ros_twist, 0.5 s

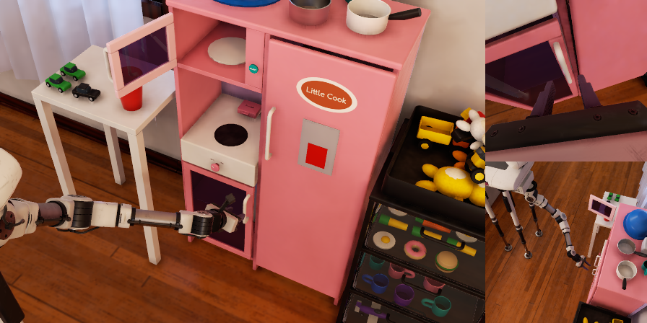R 877 -274 441, 81 -10 -58, -14 -99 -2, 40. Camera -172 -802 1833, 64 31 -70, 45 -89 2

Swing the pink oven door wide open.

twist: {linear: {x: 0.055, y: -0.005, z: -0.038}, angular: {x: 0.00, y: 0.00, z: 0.00}}
gripper: {position: 0.040}
